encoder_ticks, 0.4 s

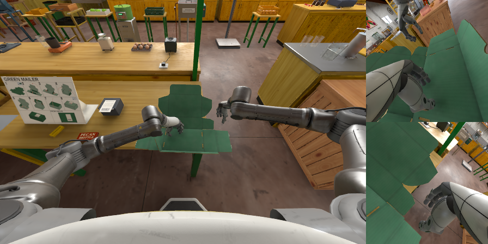R joints 53 60 -73 113 46 -64 67, 620 -237 882, -21 -2 -98, 97 10 -21, 46, tips 14 20 134, 25 82 135, 6 82 135, -11 82 131. L joints 35 38 -57 113 45 -59 8, 545 49 826, 0 1 -100, -46 89 1, 45, tips 14 -20 134, 25 -81 136, 6 -82 135, -11 -82 131. Torso joints 771. Base. Head 0 52. Camera 131 -1 1463, 62 0 -79, 0 -100 0
2653,2728,1218,3328,2566,1316,2814,46,14,20,134,25,82,135,6,82,135,-11,82,131,2447,2479,1395,3338,2555,1375,2141,45,14,-20,134,25,-81,136,6,-82,135,-11,-82,131,771,0,0,2048,2049,2634

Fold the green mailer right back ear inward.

2631,2690,1201,3268,2556,1348,2781,46,14,20,134,25,82,135,6,82,135,-11,83,131,2437,2471,1388,3316,2548,1393,2129,45,14,-20,134,25,-81,136,6,-81,135,-11,-82,131,771,0,0,2048,2050,2634
